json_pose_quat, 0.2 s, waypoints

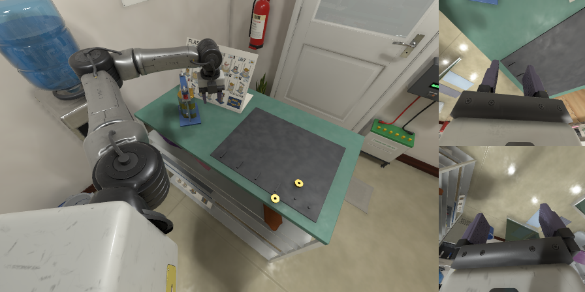R 479 -336 299, 0 0 -100, 0 -100 0, 94. L 209 656 231, 2 5 -100, 100 3 2, 46. Base. Head 83 53. Camera 169 74 675, 7 60 -80, 99 -12 0
{"right": {"position": [0.479, -0.336, 0.299], "rotation": [0.001, 1.000, 0.000, 0.000], "gripper": 0.094}, "left": {"position": [0.209, 0.656, 0.231], "rotation": [0.010, -0.697, -0.717, -0.024], "gripper": 0.046}, "base": [0.000, 0.000, 0.000], "head": [1.450, 0.920]}

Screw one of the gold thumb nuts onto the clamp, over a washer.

{"left": {"position": [0.238, 0.602, 0.217], "rotation": [0.009, -0.697, -0.717, -0.030]}, "head": [1.448, 0.920]}
